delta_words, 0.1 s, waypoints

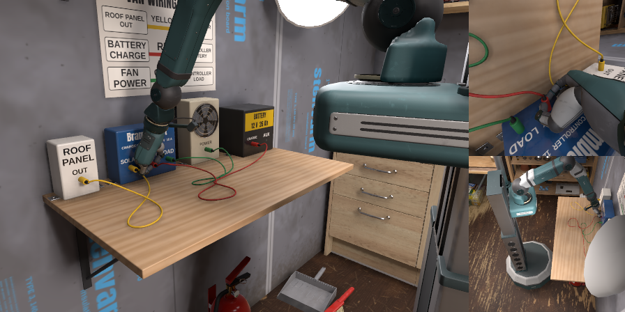R -233 283 902, -8 66 75, -54 60 -59, 3, tips 21 34 106, 18 58 108, 6 45 62. Base. Camera 322, 0 27 96, 100 -1 0

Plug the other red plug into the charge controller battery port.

R left 4 up 2 away 5 tipaway 0 close 3t499518489i504481488m500500501 B500500500
